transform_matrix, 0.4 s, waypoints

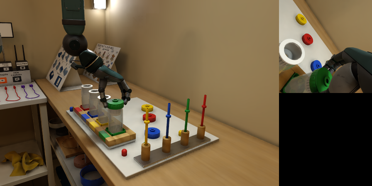R 465 -148 157, 1 -24 -97, 100 -5 2, 53, tips 15 13 124, 21 80 125, 4 81 125. Base. Camera 137 -797 418, 53 80 -30, 84 -55 2
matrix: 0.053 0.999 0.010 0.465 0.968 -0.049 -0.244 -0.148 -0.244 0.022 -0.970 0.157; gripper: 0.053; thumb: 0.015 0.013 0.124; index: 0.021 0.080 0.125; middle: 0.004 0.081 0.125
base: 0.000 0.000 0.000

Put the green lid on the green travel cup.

matrix: 0.618 0.770 0.157 0.466 0.756 -0.637 0.152 -0.151 0.218 0.025 -0.976 0.155; gripper: 0.038; thumb: 0.017 0.032 0.122; index: 0.020 0.068 0.124; middle: 0.004 0.073 0.124
